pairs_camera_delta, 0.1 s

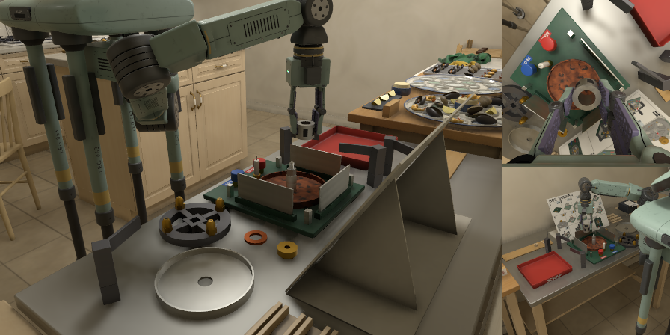R 123 -98 909, 1 92 40, 99 -7 13, 39. Base. Camera 445, -2 -92 -40

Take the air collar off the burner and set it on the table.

position x=+32 y=-18 z=+39 rotation rx=+0.1 ry=+0.1 rz=-0.3 grip=-8 | base forward=+0 left=+0 turn_left=+0.0
